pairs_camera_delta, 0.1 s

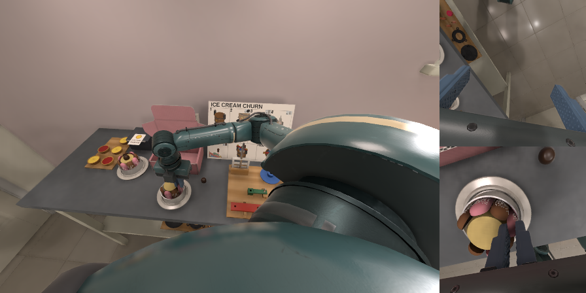R -154 141 558, 1 71 70, 99 8 -9, 10. L -353 168 107, 0 71 71, -73 49 -49, 110. Base. Head -43 45. Camera 581, 0 -71 -70

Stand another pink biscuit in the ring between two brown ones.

R: position x=+0 y=-1 z=-1 grip=+15 | L: position x=+0 y=+0 z=+0 | base forward=+0 left=+0 turn_left=+0.0
